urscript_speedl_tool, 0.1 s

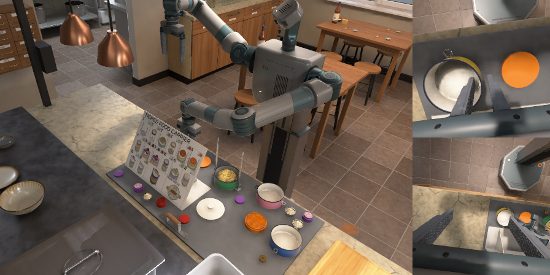R -147 644 1601, 0 100 0, 72 0 -69, 128. L -51 1051 1338, 0 100 -1, 74 0 -67, 29. Base. Camera 1102, 3 59 81, 100 -4 0

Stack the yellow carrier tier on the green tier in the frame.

speedl(in_tool([0.000, 0.000, 0.000, 0.00, 0.00, 0.00]), a=5) # right
rq_move(0) # right
speedl(in_tool([0.000, 0.000, 0.007, 0.00, 0.00, 0.00]), a=5) # left
rq_move(197) # left
set_base([0.000, 0.000, 0.00])
